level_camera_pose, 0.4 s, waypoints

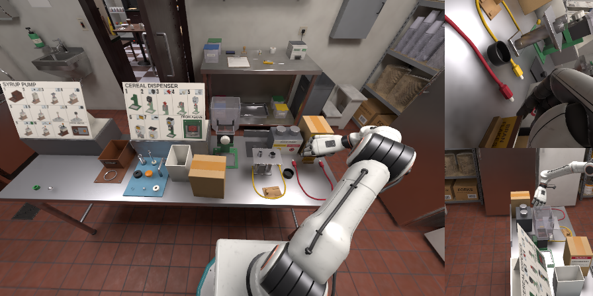R 513 721 612, 0 90 44, -100 -1 2, 41, tips 21 23 177, 21 109 178, 9 62 106, -14 57 94, -31 55 84. Base. Camera 778, 0 73 68, 100 0 0
R628680403500590544400499502041t500500500i500500500m500500500r500500500l500500500 B500500500

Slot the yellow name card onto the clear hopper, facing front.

R628680403500590544400499502025t501511499i501487499m500499494r500500496l501501496
